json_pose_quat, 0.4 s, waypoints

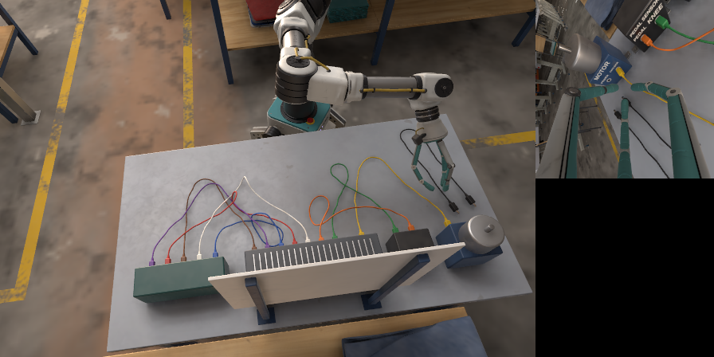R 681 -490 117, 54 -48 -69, -52 45 -72, 28, tips 0 -20 200, 18 10 199, -18 10 200. Base. Camera 506 -1121 1039, -27 40 -87, 88 47 -6
{"arm": {"position": [0.681, -0.490, 0.117], "rotation": [0.160, -0.382, 0.836, -0.359], "gripper": 0.028, "thumb": [0.000, -0.020, 0.200], "index": [0.018, 0.010, 0.199], "middle": [-0.018, 0.010, 0.200]}, "base": [0.000, 0.000, 0.000]}

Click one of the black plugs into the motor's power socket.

{"arm": {"position": [0.736, -0.453, 0.056], "rotation": [0.170, -0.405, 0.830, -0.344], "thumb": [0.000, -0.021, 0.200], "middle": [-0.018, 0.010, 0.199]}}
